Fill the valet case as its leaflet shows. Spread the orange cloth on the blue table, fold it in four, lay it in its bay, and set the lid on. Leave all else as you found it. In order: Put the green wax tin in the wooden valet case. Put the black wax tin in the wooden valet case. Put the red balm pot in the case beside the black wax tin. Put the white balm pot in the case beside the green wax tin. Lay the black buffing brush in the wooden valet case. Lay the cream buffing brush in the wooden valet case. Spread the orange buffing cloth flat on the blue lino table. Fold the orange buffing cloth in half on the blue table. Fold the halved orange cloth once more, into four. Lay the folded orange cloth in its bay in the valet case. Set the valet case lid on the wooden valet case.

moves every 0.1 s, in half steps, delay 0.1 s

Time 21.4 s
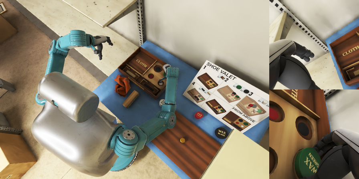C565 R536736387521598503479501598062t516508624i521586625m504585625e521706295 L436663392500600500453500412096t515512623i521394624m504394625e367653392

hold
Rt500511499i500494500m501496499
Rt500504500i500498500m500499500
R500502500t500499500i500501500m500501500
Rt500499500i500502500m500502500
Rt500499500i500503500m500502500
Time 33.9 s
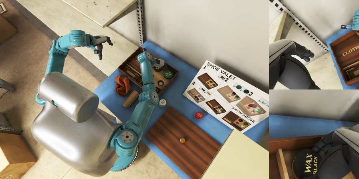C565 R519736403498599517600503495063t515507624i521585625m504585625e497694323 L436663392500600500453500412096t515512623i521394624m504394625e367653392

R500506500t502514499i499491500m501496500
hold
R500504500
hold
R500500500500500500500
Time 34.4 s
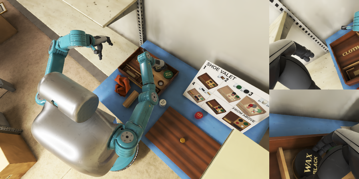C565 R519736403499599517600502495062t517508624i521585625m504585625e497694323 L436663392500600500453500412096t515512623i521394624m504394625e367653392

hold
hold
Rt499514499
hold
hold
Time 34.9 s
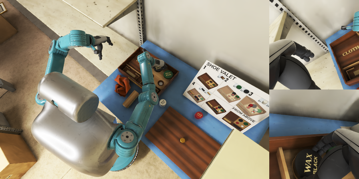C565 R519736403499599517600502495062t516508624i521585625m504585625e497694323 L436663392500600500453500412096t515512623i521394624m504394625e367653392

Rt500512500i500492500m500497500
R500498500t500505500i500497500m500499500
Rt501500500i500501500m500501500
Rt500499500m500501500
Rt500498500i500502500m500502500
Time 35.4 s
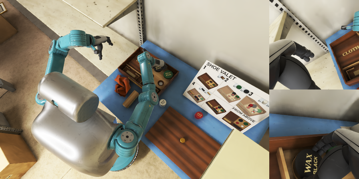C565 R519736403499599517600502495065t516506624i521587625m504587625e497694323 L436663392500600500453500412096t515512623i521394624m504394625e367653392

R500496500t500498500i500502500m500502500
R500482500t500496500i500504500m500504500
R500466500t500495500i500505500m500505500
R500448500
R500436500
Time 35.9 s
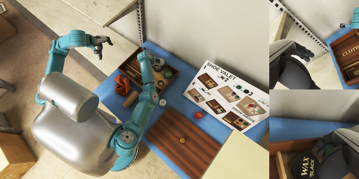C565 R519731403499598517600502495075t516502624i521592625m504592625e498693323 L436663392500600500453500412096t515512623i521394624m504394625e367653392

R502440500
R500456500
R500476500
hold
hold
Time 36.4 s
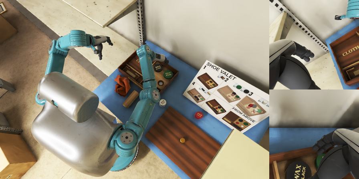C565 R519719403499599517600502495077t516500624i521593625m504593625e499688325 L436663392500600500453500412096t515512623i521394624m504394625e367653392

hold
B496499495
B486498481
B474497463
B466497451
B465497451
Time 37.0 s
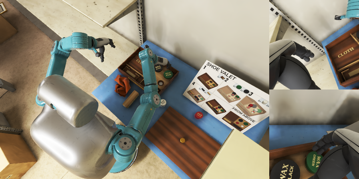C565 R526720387500599517599502487077t516500624i521593625m504593625e501688306 L443663382500600500446500416096t515512623i521394624m504394625e375653386

B472497461
B486498479
hold
hold
hold
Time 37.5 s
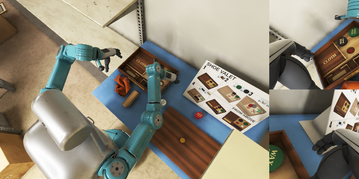C565 R534719365502598517598502478077t516500624i521593625m504593625e501688292 L450663368500600500438500421096t515512623i521394624m504394625e382653381

hold
hold
hold
hold
hold
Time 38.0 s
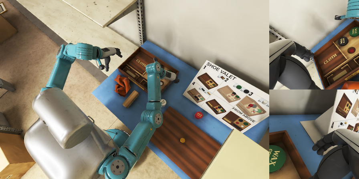C565 R533719366502599517598502478077t516500624i521593625m504593625e501688292 L450663369500600500438500421096t515512623i521394624m504394625e382653382

R511502486498498500500t500504500i500496500m500496500
R523502470498496500500t500505500i500495500m500495500
R540506449496494501500t499505500i500495500m500495500
R552506431494492501500t499502500i501500500m500499500
R560508419494490501500t500505500i500497500m500499500
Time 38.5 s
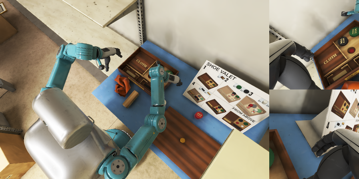C565 R541720356501599514598502482067t515505624i521588625m504588625e508693284 L450663369500600500438500421096t515512623i521394624m504394625e382653382

R566508414494490501500t500502500m500498500
R568508412492490500500t500503500e552516419
R568508412492488500500t500508500i500495500m500496500
R568506412492488500500t500501500i501500500m500499500
R566508412492490500500i500501500
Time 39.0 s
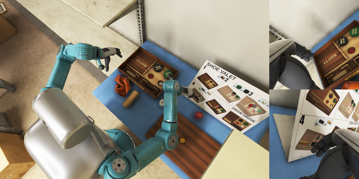C565 R558722333500600508600501493057t515512624i521583625m504585625e521698263 L450663369500600500438500421096t515512623i521394624m504394625e381653382

R566508412492490498500
R566508414492490498500t500498500
R563506417494490501500
R557506426494490501500e521488433
R543506444494492501500e515486448
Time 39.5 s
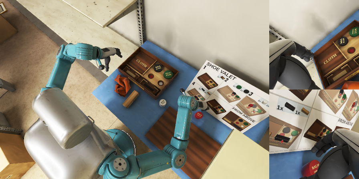C565 R575724311500600502600500502061t515509624i521585625m504585625e528698243 L450663369500600500438500421096t515512623i521394624m504394625e382653382

R528504463
R512502482
hold
hold
hold
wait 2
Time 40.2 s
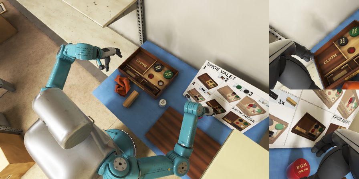C565 R579725306500600500600500504061t515509624i521585625m504585625e529696239 L450663369500600500438500421096t515512623i521394624m504394625e382653382

R502500502
hold
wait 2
R500512500
R500524502
R500534502
